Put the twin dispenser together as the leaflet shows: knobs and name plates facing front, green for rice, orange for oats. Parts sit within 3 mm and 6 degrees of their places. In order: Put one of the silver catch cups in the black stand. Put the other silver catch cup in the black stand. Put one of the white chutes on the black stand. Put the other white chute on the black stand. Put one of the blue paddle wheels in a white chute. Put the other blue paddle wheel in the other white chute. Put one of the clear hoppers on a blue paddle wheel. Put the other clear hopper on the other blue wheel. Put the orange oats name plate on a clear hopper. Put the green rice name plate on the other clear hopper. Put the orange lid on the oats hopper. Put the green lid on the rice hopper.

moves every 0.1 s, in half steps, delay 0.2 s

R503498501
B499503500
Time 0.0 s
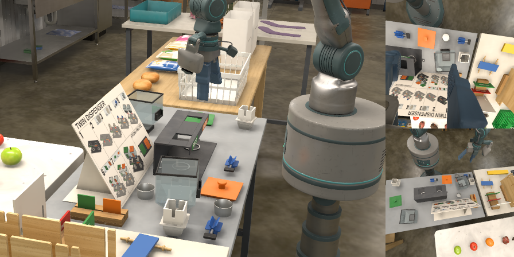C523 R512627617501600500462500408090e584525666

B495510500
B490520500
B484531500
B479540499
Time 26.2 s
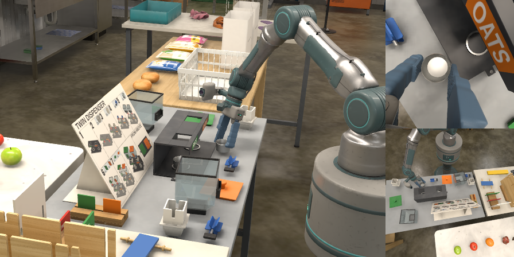C523 R534714737471594480447502585056e585585691

R502508494
R501506496
R501506498
hold
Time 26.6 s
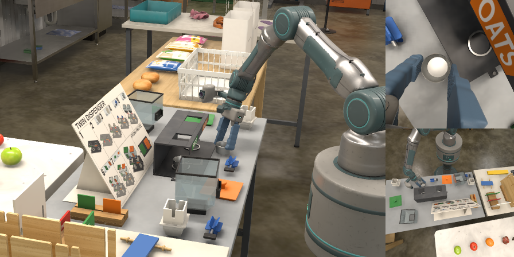C523 R534716736471594480447502585056e585586692

R501500498
hold
hold
R500498497500500500514
hold
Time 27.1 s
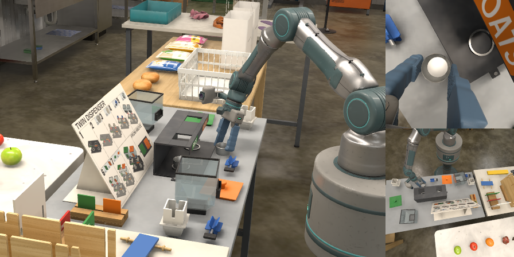C523 R534717736471594480447502585056e585587692

hold
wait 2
R500498500
R500496503500504503500
R502496504495512512500
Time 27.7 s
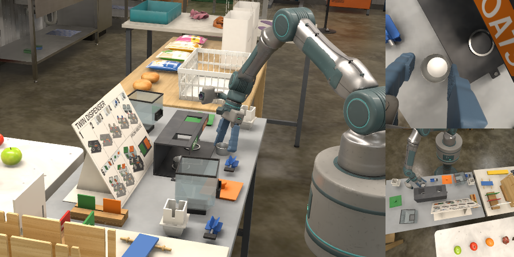C523 R534717736471594480447502585070e585587692

R503494503491524524500
R509494501486538539500
R511492501482550549500
R514494504484554554500
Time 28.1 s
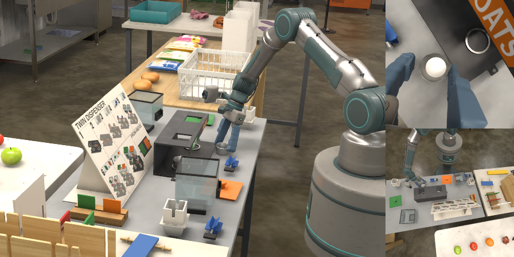C523 R534717737460589480457500590070e590587695

R511496504488554557500
R512494501493554558500
R514490502498554556500
R512488501504546546500
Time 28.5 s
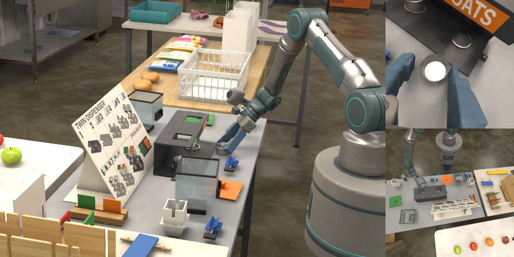C523 R536716738425566494492501600070e600590701

R510490499506534536500
R503492496503518520500
R500496492501506508460
R498496490500500502460
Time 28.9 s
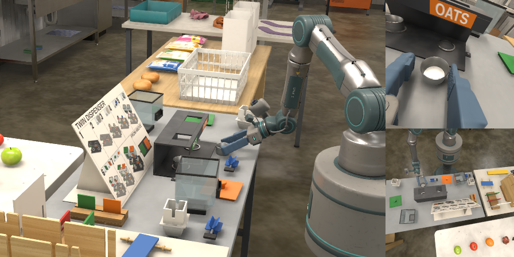C523 R538715739411542519522501598070e602596704

R501498494500500500460
R502496498500500500460
R502496498500500500490
R500496498500500500490
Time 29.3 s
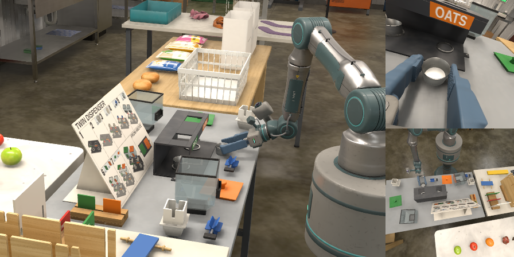C523 R538714738411541521523501597056e602596703

R500498498500500500490
hold
hold
hold
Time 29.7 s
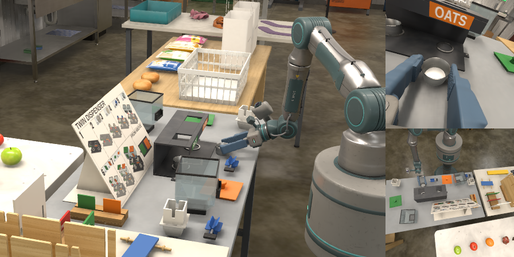C523 R538714738411541521523501597056e602596703

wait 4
R500478498
R492460500
R464452506
R437464512
R429480514
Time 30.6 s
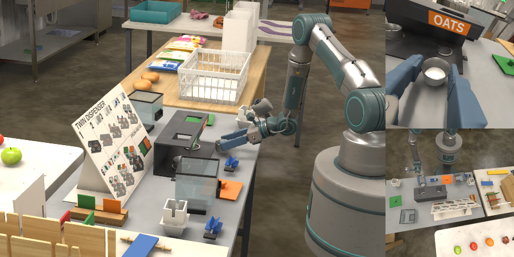C523 R534708739411541520523501597056e601591701

R443490510498500502500
R468496505
hold
hold
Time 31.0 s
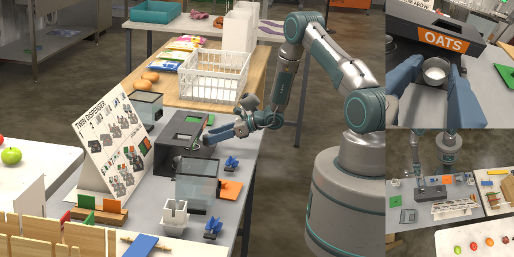C523 R524707741411540520522502597056e594591699

hold
hold
R488500502
R473502506502500498500
R463506508
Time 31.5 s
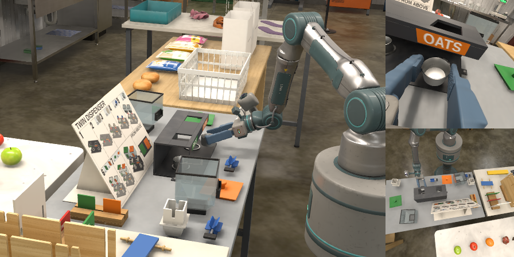C523 R523707741411540520523502597056e593591699

R461506508
R463508508
R462508506
R464508506
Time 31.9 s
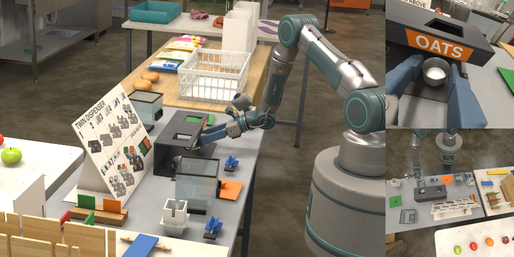C523 R516709743411541520522501597056e589594698

R468508505
R478504503
R492500502
R502502500
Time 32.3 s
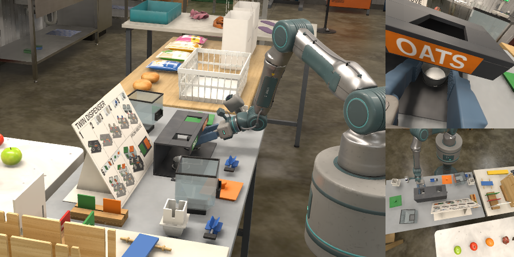C523 R508711745411541520522501597056e585598697

R504506499
R502508498
R502504498
hold
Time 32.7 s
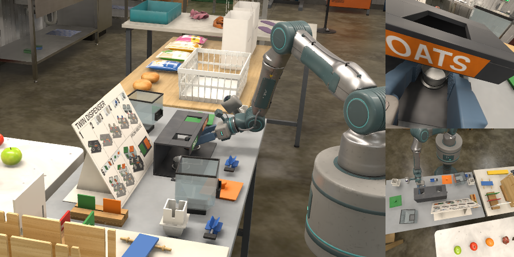C523 R508712745411541520523501597056e585599697

R502498498
hold
hold
R502498498500500500510
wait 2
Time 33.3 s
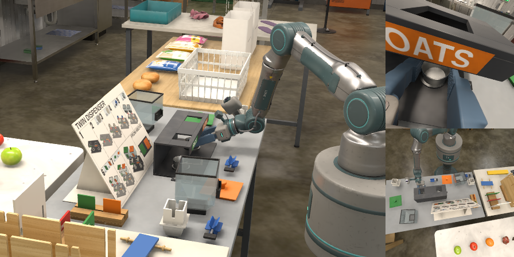C523 R509713745411541520523501597056e585600697

hold
hold
hold
R500496500
R500496502
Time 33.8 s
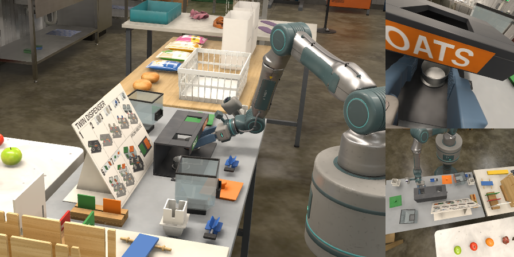C523 R509713745411541520523501597066e585600697

hold
R502496502
hold
hold
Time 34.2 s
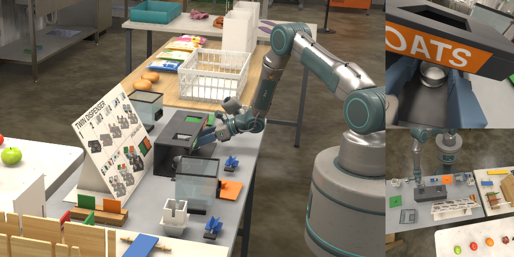C523 R509713746411541520523501597066e585600698

hold
R517490494
R537482490
R554474486
R560472483
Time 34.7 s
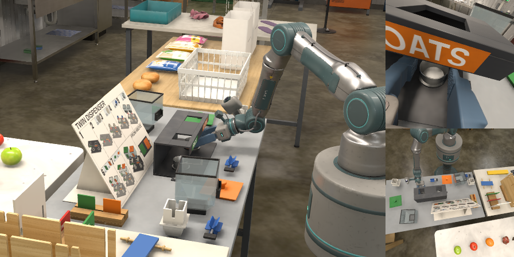C523 R511712746411541520523501597066e587598698

R562472484
R562472484500496500508
R562472484499488496500
R560472485498478492500
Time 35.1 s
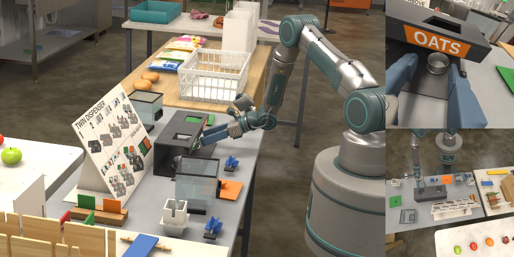C523 R522707743411541521523501597066e594591699

R561470486499460486500
R561468489501446480500
R564466495502436474500
R562466503505428470500
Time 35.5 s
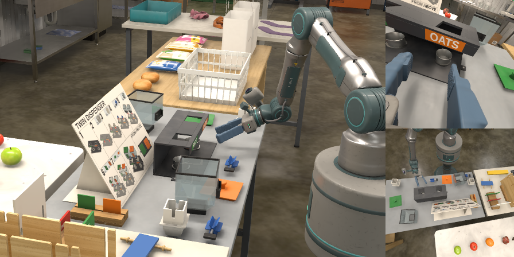C523 R534702740412547503504500600074e605585700

R563466514510418467500
R562466525517410467500
R559466534522406468500
R555468541528404470500
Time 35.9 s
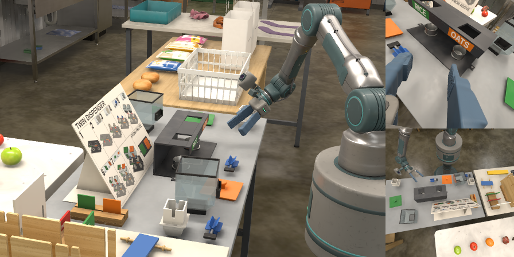C523 R547696742431563464454500589074e607586701

R547472549532402475500
R542474554536402481500
R537478560537402488500
R531480565538402492500
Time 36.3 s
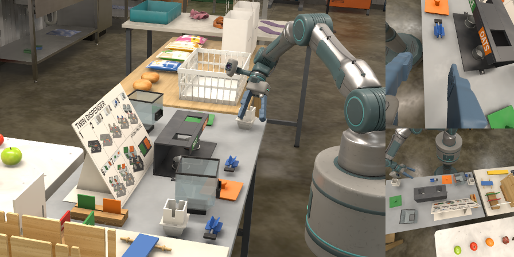C523 R558690752481583448406499533074e599597703

R527486572539402500500
R520490577540400507500
R514494582537400513500
R506500587533402518500
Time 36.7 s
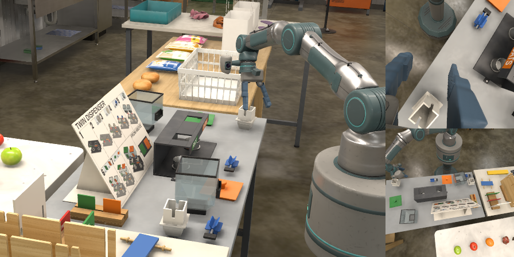C523 R563687765508594466403499475074e593599701

R499514589529408522500
R494524583525418523500
R489532564518438519500
R491532541510458512500
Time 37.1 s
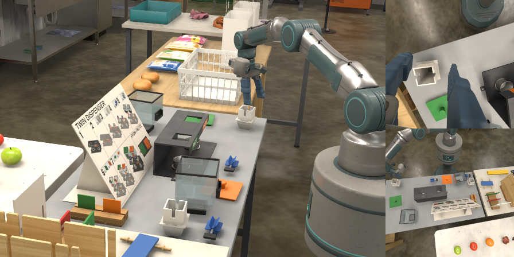C523 R564689782508599493439499421074e594599702

R492520520506480508500
hold
R501498497503500501500
hold
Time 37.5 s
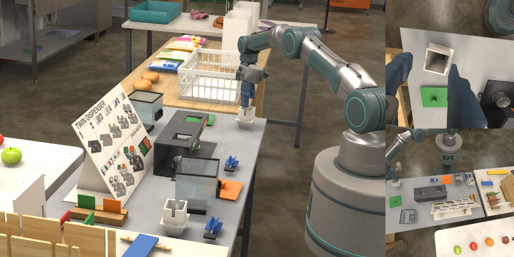C523 R563695790500600499461500408074e595604704

hold
hold
R502508495
R504522494498498501500
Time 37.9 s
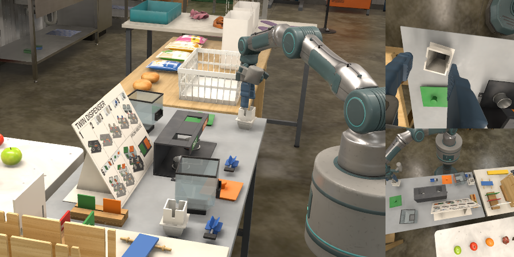C523 R563695790500600500461500408074e595604704

R504536494
R503538497
R503534501
R503526503
